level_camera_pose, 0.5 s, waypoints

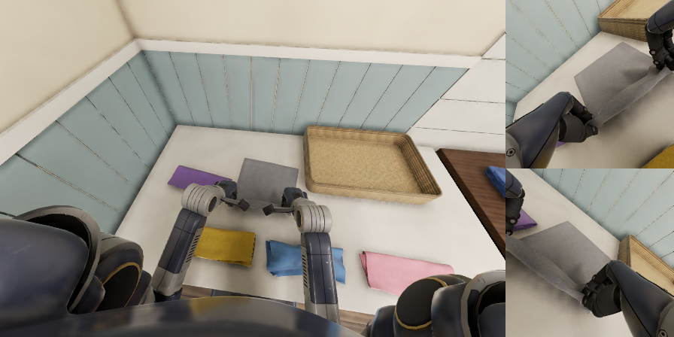R 122 602 248, -7 100 1, 7 0 100, 0, tips 14 36 124, 21 50 125, 4 45 124, -12 47 122, -28 49 109. L -77 596 265, 5 100 -8, -24 -7 -97, 0, tips 15 -38 126, 20 -53 126, 4 -52 126, -12 -47 122, -28 -49 110. Base. Head 8 55. Camera 662, 0 82 57, 100 0 0
R530650312493600501507500600000t500500500i500500500m500500500r500500500l500500500 L481649316505600492476493403000t500500500i500500500m500500500r500500500l500500500 B500500500 E500500

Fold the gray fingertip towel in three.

R531649315493600493508507599000t502513496i499490496 L484646325501596473476474407000t502479493i500512495m500506497
